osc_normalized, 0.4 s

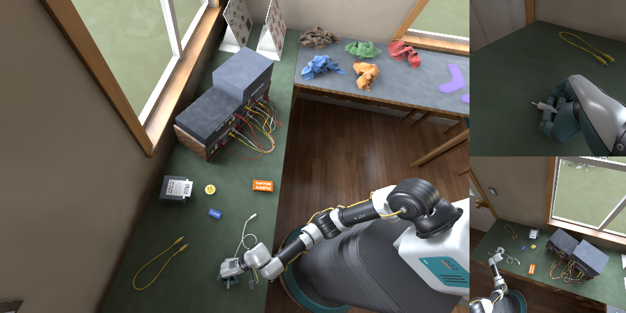R 570 -309 -4, 33 37 -87, 75 -66 0, 0, tips 18 35 105, 19 56 107, 7 44 66, -10 40 59, -21 40 53. Base. Camera 555 -340 1054, -30 -37 -88, -81 59 3

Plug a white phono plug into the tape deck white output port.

[-0.153, -0.131, 0.420, -0.115, -0.120, -0.287, 1.00, 0.002, -0.025, 0.012, 0.001, 0.013, 0.012, 0.000, 0.003, -0.010, -0.003, 0.005, -0.006, -0.002, 0.005, -0.006, 0.000, 0.000, 0.000]
